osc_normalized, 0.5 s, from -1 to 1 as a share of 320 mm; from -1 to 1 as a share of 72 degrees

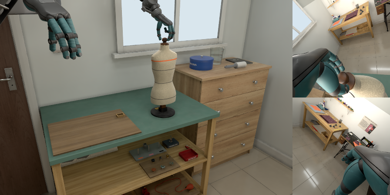R 455 -232 553, 2 7 -100, 97 -25 0, 96, tips 15 -12 123, 21 106 124, 4 106 125, -13 107 122. L 393 590 486, 0 0 -100, -100 0 0, 38, tips 16 -20 124, 23 -73 126, 6 -73 125, -10 -40 66. Base. Camera 896 -635 649, -42 82 -38, 89 45 -1

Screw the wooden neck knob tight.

[0.000, 0.000, 0.000, 0.000, 0.000, 0.000, -1.00, 0.000, 0.000, 0.000, 0.000, 0.000, 0.000, 0.000, 0.000, 0.000, 0.000, 0.000, 0.000, -0.001, -0.002, 0.002, 0.003, 0.001, 0.330, 0.43, -0.003, -0.015, 0.000, 0.000, 0.021, 0.000, 0.000, 0.014, 0.003, 0.000, 0.000, 0.000, 0.000, 0.000, 0.000]
